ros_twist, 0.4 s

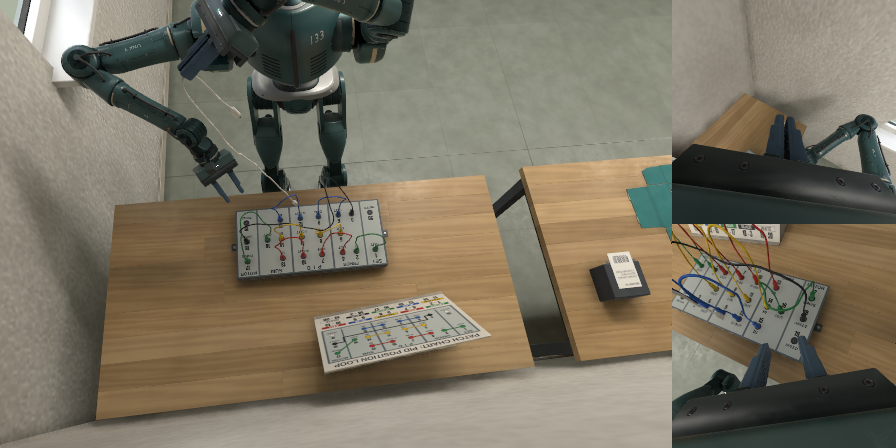R 410 -215 191, 51 34 -79, 55 -83 0, 38. L 428 -179 720, 32 -78 -54, -93 -36 -5, 3. Base. Camera 908 -9 1243, -33 8 -94, 11 99 4

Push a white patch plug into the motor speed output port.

right_twist: {linear: {x: 0.014, y: -0.015, z: -0.079}, angular: {x: 0.03, y: -0.04, z: 0.08}}
right_gripper: {position: 0.038}
left_twist: {linear: {x: 0.036, y: -0.037, z: -0.011}, angular: {x: -0.01, y: -0.03, z: -0.04}}
left_gripper: {position: 0.006}
cmd_vel: {linear: {x: 0.000, y: 0.000}, angular: {z: 0.000}}
